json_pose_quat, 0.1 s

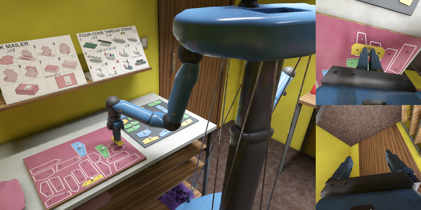R 341 -490 173, 57 0 -82, 0 100 0, 94. L 290 543 72, 1 -1 -100, -92 -39 0, 11. Base. Camera -814 637 846, 85 -26 -46, -30 -95 -2
{"right": {"position": [0.341, -0.490, 0.173], "rotation": [0.297, -0.001, 0.955, -0.001], "gripper": 0.094}, "left": {"position": [0.290, 0.543, 0.072], "rotation": [0.001, 0.835, -0.550, 0.004], "gripper": 0.011}, "base": [0.000, 0.000, 0.000]}

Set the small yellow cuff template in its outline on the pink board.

{"left": {"position": [0.248, 0.595, 0.072], "rotation": [0.001, 0.833, -0.554, 0.000], "gripper": 0.000}}
